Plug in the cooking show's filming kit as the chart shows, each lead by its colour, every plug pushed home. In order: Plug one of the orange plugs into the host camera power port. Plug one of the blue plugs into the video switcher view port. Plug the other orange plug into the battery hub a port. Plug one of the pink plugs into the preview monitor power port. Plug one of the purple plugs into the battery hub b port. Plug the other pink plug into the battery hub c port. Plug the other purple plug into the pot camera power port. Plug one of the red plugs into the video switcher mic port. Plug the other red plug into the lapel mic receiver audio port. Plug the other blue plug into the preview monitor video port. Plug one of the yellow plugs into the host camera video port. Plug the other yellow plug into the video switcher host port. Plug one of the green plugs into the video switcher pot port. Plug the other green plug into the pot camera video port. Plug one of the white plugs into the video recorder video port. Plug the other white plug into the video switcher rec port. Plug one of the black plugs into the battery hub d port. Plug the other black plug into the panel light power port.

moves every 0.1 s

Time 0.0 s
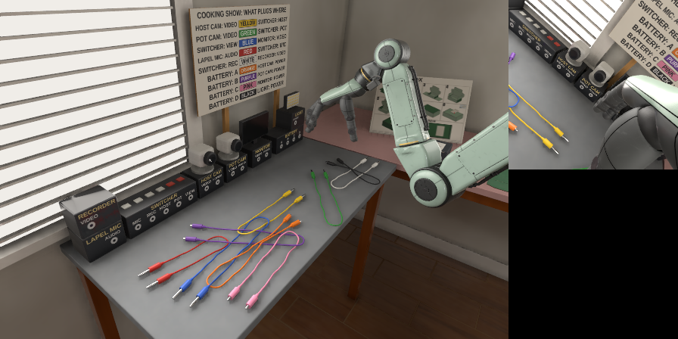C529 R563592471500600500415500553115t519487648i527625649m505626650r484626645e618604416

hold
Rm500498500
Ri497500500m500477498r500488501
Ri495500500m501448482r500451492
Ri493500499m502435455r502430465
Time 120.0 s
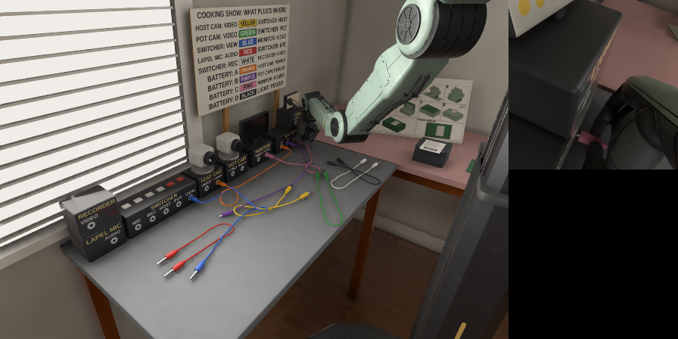C529 R558654588463593505561521576000t519542629i525567631m508555575r486552567e577589475

R492497505
R491497506
R489496507
R488496508
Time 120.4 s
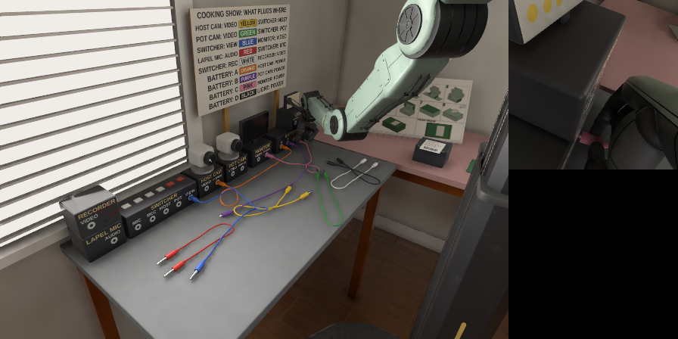C529 R557654589463593504561521576000t517543628i525567631m508555575r486552567e577588476

R488497508t508523487i505478485
R488497507
hold
R492497505
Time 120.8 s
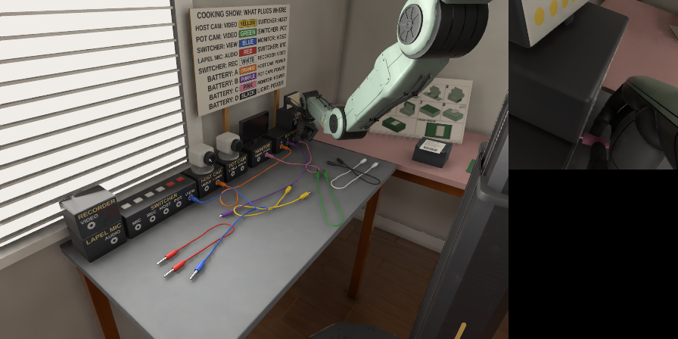C529 R557654590463593504562521576000t515543628i524567632m508555575r486552567e576587477

R493498503
R493498503
hold
hold
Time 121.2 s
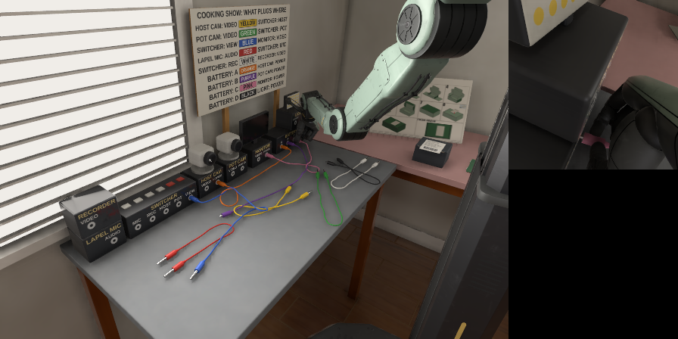C529 R557654590463593505561521576000t515543628i524567632m508555575r486552567e576588476

R492498502
hold
R491499502
R490498502
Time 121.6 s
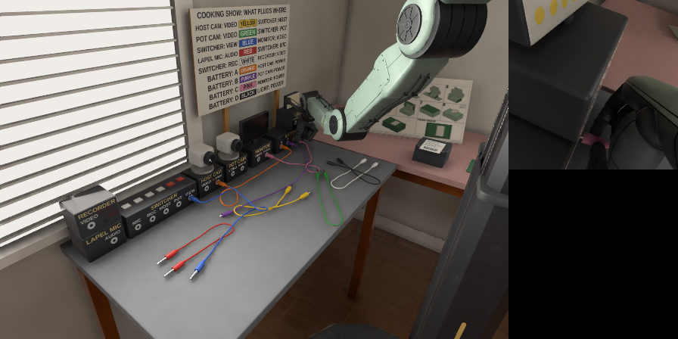C529 R557653589463593505562521576000t515543628i524567632m508555575r486552567e576588476

R489498503
R488498504
R488498505
R489499504
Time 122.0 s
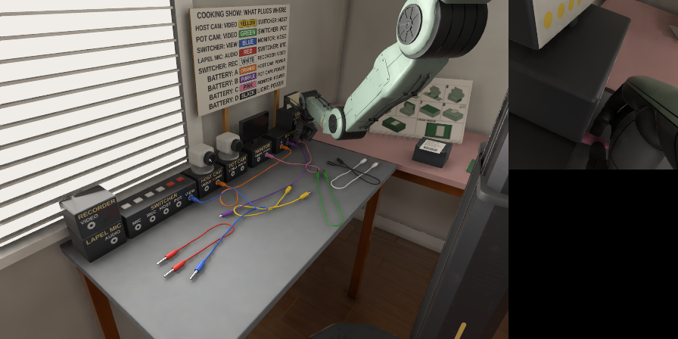C529 R556653590463593505562521576000t516543628i524567632m508555575r486552567e576587477

hold
hold
R491499503
R493499502
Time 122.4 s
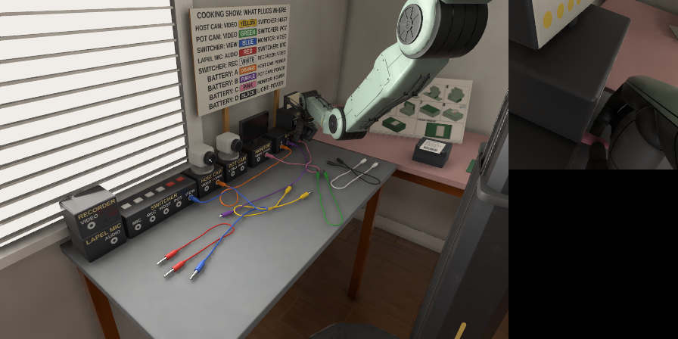C529 R556653590463593505562521576000t516543628i524567632m508555575r486552567e576588477

hold
hold
R494499502t507517492i504482489
R496499502t502506498i501493497
Rt500499500i500499500
